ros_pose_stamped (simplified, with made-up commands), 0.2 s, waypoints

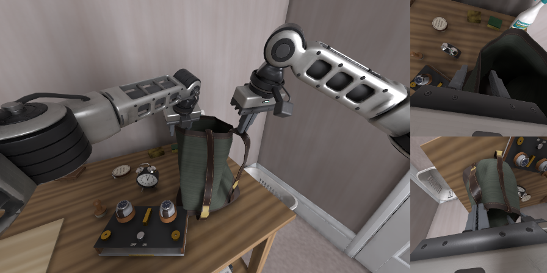R 479 -203 1168, 39 8 -92, -20 98 0, 2. L 638 -29 1105, 51 12 -85, 23 -97 0, 50. Base. Head -12 27. Camera 130 -19 1333, 87 -18 -45, -21 -98 0
right_pose: {position: {x: 0.4793, y: -0.2032, z: 1.1684}, orientation: {x: -0.100, y: 0.974, z: 0.021, w: 0.200}}
right_gripper: {position: 0.0023}
left_pose: {position: {x: 0.6382, y: -0.0286, z: 1.1046}, orientation: {x: -0.956, y: -0.112, z: -0.270, w: 0.032}}
left_gripper: {position: 0.0503}
base: {forward: 0.0000, left: 0.0000, turn_left: 0.000}
head: {pan: -0.209, tilt: 0.470}

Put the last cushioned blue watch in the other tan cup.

right_pose: {position: {x: 0.4788, y: -0.2030, z: 1.1690}, orientation: {x: -0.100, y: 0.974, z: 0.020, w: 0.200}}
right_gripper: {position: 0.0050}
left_pose: {position: {x: 0.6403, y: -0.0273, z: 1.1012}, orientation: {x: -0.956, y: -0.112, z: -0.271, w: 0.032}}
head: {pan: -0.212, tilt: 0.470}
